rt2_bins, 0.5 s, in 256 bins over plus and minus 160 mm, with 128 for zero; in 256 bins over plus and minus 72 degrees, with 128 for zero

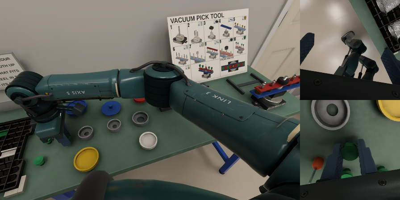R 426 156 28, -1 0 -100, -100 1 1, 24. L 252 479 217, 1 1 -100, 70 -71 0, 110. Base. Head -18 45. Camera 107 -25 450, 67 -22 -71, -31 -95 0

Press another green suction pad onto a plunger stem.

0 124 54 159 128 128 128 255 128 128 128 128 128 128 0 128 128 128 128 128
